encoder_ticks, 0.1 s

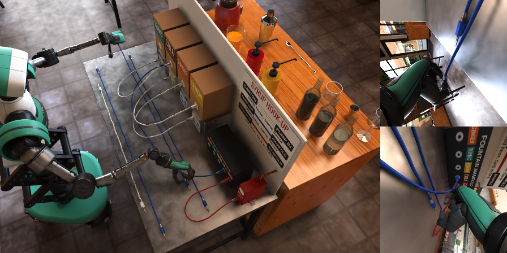R joints 44 40 -19 75 0 -64 -6, 641 -532 839, -1 -73 -68, 100 -1 -1, 10, tips 17 30 106, 18 64 107, 6 44 74, -10 40 66, -21 39 59. L joints 50 48 -28 74 11 -69 -8, 622 551 845, -10 73 -68, -99 -1 14, 2, tips 18 -35 106, 18 -60 108, 6 -45 63, -10 -44 56, -22 -42 50. Torso joints 202. Base. Camera 420 -1076 2192, 23 51 -83, 91 -41 0
2551,2506,1836,2906,2046,1315,1981,10,17,30,106,18,64,107,6,44,74,-10,40,66,-21,39,59,2612,2591,1730,2892,2174,1264,1959,2,18,-35,106,18,-60,108,6,-45,63,-10,-44,56,-22,-42,50,202,0,0,2048

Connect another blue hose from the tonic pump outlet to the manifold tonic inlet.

2537,2496,1830,2886,2028,1348,2000,10,17,29,106,17,65,107,6,44,74,-10,40,66,-21,39,59,2612,2592,1731,2893,2174,1264,1959,0,19,-46,100,20,-49,102,6,-45,63,-11,-43,55,-22,-42,50,202,0,0,2048
